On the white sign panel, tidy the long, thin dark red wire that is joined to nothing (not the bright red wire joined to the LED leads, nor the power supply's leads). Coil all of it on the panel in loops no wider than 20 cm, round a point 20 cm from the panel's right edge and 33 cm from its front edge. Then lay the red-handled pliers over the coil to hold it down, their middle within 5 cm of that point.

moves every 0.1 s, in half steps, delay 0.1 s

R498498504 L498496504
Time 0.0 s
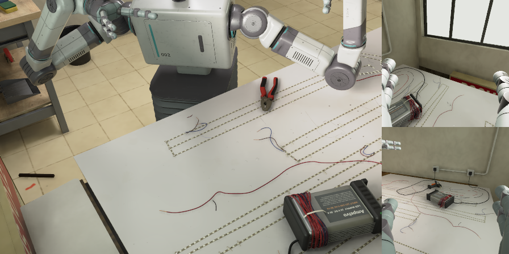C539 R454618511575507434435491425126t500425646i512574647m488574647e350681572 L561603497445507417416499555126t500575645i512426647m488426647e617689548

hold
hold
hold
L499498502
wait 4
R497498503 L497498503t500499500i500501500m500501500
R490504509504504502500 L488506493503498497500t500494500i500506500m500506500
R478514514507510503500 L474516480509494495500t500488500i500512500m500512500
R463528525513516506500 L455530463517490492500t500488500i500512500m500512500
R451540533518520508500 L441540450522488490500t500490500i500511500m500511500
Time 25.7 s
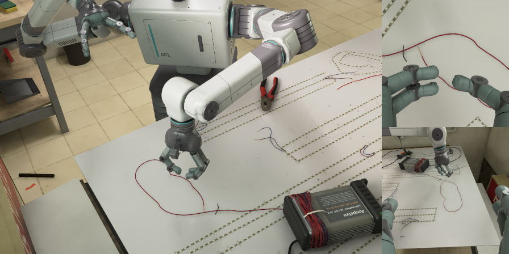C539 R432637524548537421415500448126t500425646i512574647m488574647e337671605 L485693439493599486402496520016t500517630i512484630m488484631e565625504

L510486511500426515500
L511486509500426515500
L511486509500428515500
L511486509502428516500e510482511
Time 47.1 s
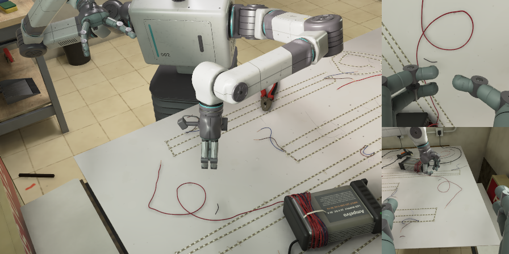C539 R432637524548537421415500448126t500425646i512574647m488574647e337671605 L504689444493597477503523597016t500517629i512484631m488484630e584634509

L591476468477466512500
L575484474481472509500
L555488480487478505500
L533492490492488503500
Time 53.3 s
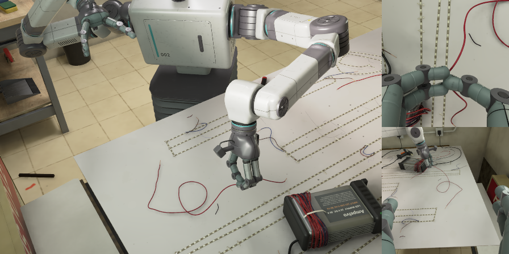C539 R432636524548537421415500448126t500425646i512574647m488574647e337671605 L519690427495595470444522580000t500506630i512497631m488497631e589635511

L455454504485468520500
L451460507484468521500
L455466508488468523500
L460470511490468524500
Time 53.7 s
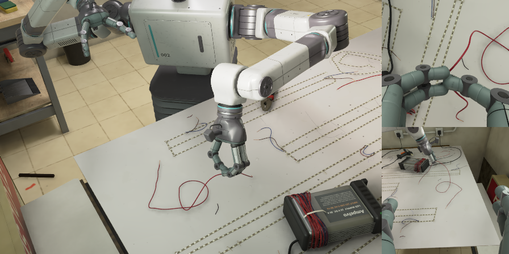C539 R432637524548537421415500448126t500425646i512574647m488574647e337671605 L510682427490591460427521565000t500506630i512497631m488497631e588632511

L468472514492468523500
L474474515494468524500
L478474516496468524500
L483476519496468524500
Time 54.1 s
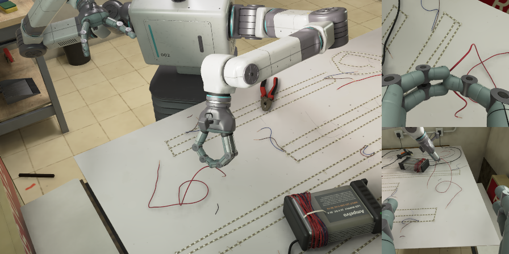C539 R432637524548537421415500448126t500425646i512574647m488574647e337671605 L502676429486586451410510543000t500506630i512497631m488497631e588630512

L487476520498468525500
L493478521498468525500
L497480521500468524500
L501482522500468524500
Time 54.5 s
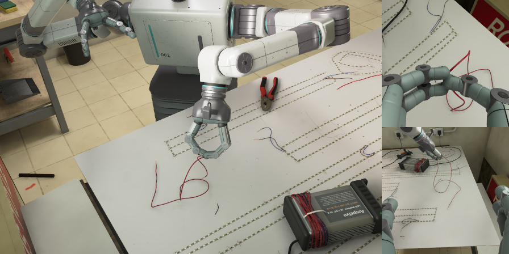C539 R432637524548537421415500448126t500425646i512574647m488574647e337671605 L499672433483582445403494521000t500506630i512497631m488497631e590629514

L503482523500468524500e509494509
L505484524502468525500e510490511
L507484525503468523500e511496509
L507490525505468524500e512502507
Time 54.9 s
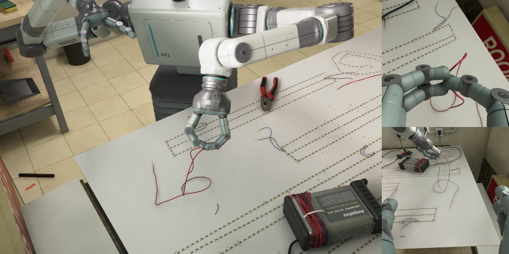C539 R432637524548537421415500448126t500425646i512574647m488574647e337671605 L500669437481579442403476499000t500506630i512497631m488497631e594628517

L507490525505468524500
L507490523505468524500
L507494525507468525500
L506496522507470525500
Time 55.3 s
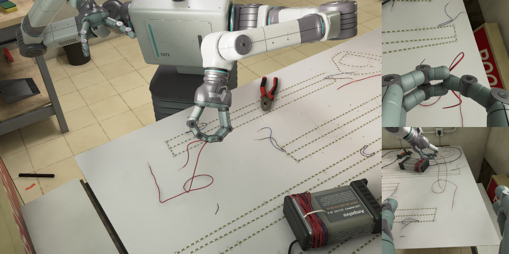C539 R432637524548537421415500448126t500425646i512574647m488574647e337671605 L501667442481578441411461476000t500506630i512497631m488497631e596628519

L504496515504482515500
L501496507502492505500
hold
hold
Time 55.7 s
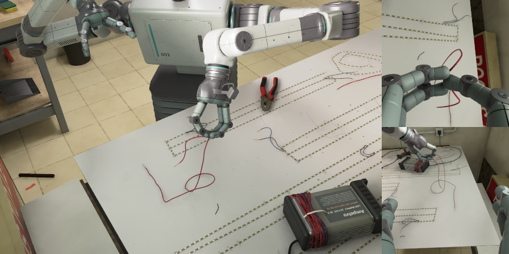C539 R432637524548537421415500448126t500425646i512574647m488574647e337671605 L502667444481578441418454466000t500506630i512497631m488497631e597629519

L500498509502488510500
L501500518506476520500
L500502520509470524500
L498502519509470524500
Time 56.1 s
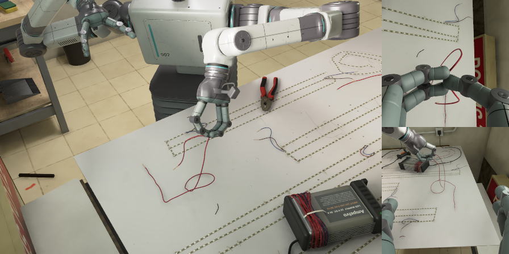C539 R432637524548537421415500448126t500425646i512574647m488574647e337671605 L501668446481578441427448456000t500506630i512497631m488497631e598629519

L496504518512468523500
L495504517512468523500e493494497
L492506518512468523500
L490506517512470523500
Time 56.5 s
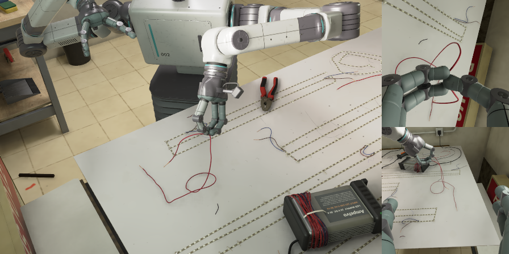C539 R432637524548537421415500448126t500425646i512574647m488574647e337671605 L500669449481580443448442437000t500506630i512497631m488497631e598629519

L488510517514470524500
L489510515514470522500
L490510513513470521500
L488510512513468521500
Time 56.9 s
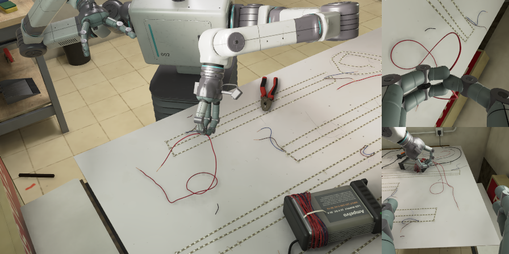C539 R432637524548537421415500448126t500425646i512574647m488574647e337671605 L498671452480582446469442424000t500506630i512497631m488497631e597629518

L487510514515468520500
L485510513515468520500
L486512511515468520500
L486512511513468519500
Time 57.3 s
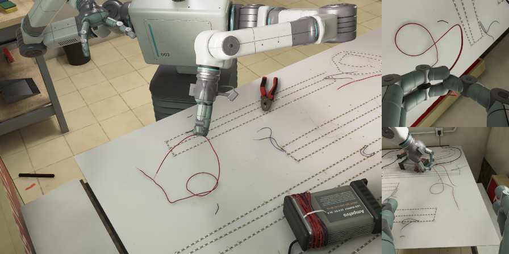C539 R432637524548537421415500448126t500425646i512574647m488574647e337671605 L495674454481584450496448415000t500506630i512497631m488497631e595630517

L486512511513466519500e483496490
L486512511514466517500
L487512510514468517500
L487512510514466517500
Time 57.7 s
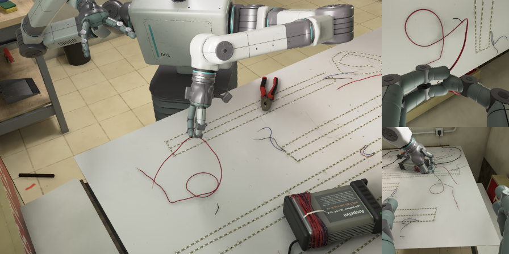C539 R432637524548537421415500448126t500425646i512574647m488574647e337671605 L492677456481586454523458412000t500506630i512497631m488497631e592630515

L489512510515466515500
L489512510515466515500
L487512510515466515500
L490514509515466515500
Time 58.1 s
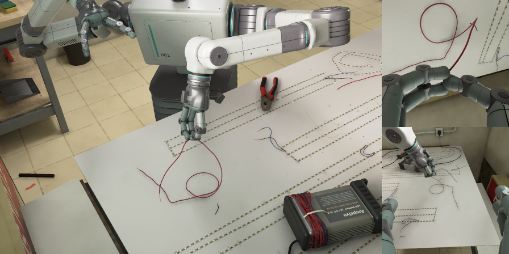C539 R432637524548537421415500448126t500425646i512574647m488574647e337671605 L489680458481589459550473418000t500506630i512497631m488497631e589631512

L490514509514466513500
L491514509514464513500
L490514509514464513500e481498489
L490514507515464511500
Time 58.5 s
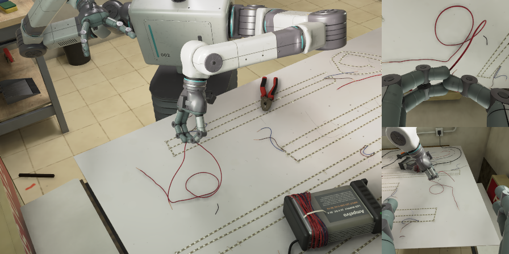C539 R432637524548537421415500448126t500425646i512574647m488574647e337671605 L487684460483592464572486431000t500506630i512497631m488497631e586631511

L491514505515464511500
L491516505513464510500
L493518506513464510500
L491518505514464508500
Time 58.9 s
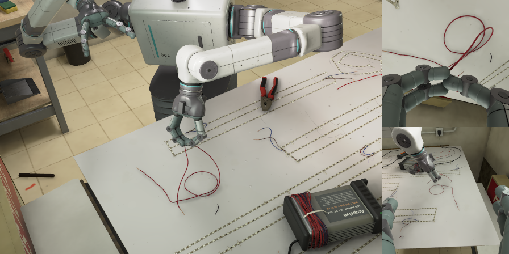C539 R432637524548537421415500448126t500425646i512574647m488574647e337671605 L485687460484594468586497448000t500506630i512497631m488497631e583631509

L491518505515464506500
L489520504515462506500
L488520501515462506500
L489520500515464506500
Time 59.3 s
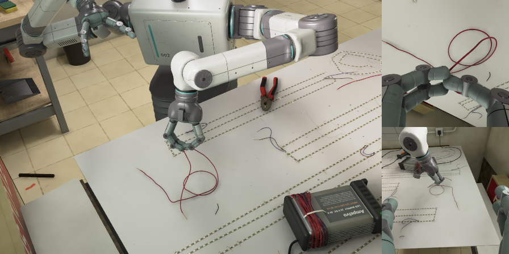C539 R432637524548537421415500448126t500425646i512574647m488574647e337671605 L483692461487596474596506473000t500506630i512497631m488497631e580633507

L488520497513464506500e473504488
L487522499514464504500
L486520496512464503500
L485522495513466501500
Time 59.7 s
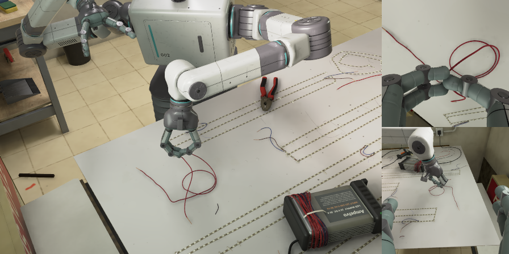C539 R432637524548537421415500448126t500425646i512574647m488574647e337671605 L480697461490598482599511503000t500506630i512497631m488497631e573634504

L484522493513466501500
L483524490513468499500
L481522489512470499500
L479522488512472499500e445486491
